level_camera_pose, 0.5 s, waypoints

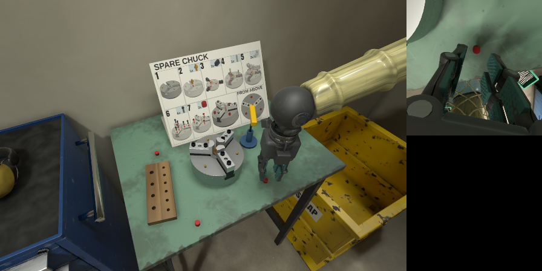R 173 507 350, -1 100 1, 100 1 -5, 32. Camera 582, -3 71 70, 100 4 0
R543627337499600501600501495032

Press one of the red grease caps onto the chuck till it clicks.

R544635337499600501600501496032
